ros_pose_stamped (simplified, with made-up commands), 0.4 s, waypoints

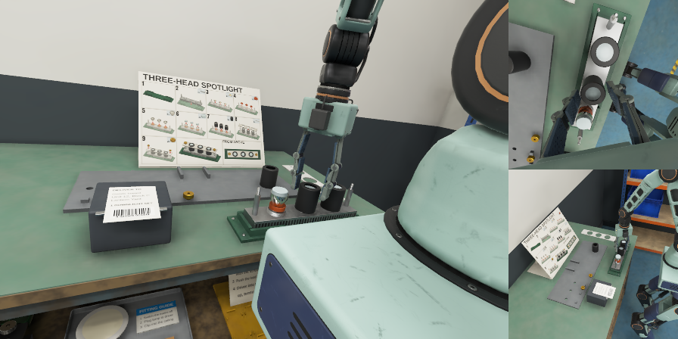R 361 -105 97, 0 0 -100, -87 -49 1, 57. Base. Camera -36 254 291, 83 -45 -33, -42 -90 15
pose: {position: {x: 0.3609, y: -0.1052, z: 0.0965}, orientation: {x: 0.863, y: -0.505, z: -0.001, w: 0.002}}
gripper: {position: 0.0575}
base: {forward: 0.0000, left: 0.0000, turn_left: 0.000}

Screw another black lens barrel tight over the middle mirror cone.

pose: {position: {x: 0.3613, y: -0.1049, z: 0.0965}, orientation: {x: 0.994, y: -0.107, z: -0.003, w: 0.002}}
base: {forward: 0.0000, left: -0.0001, turn_left: 0.000}
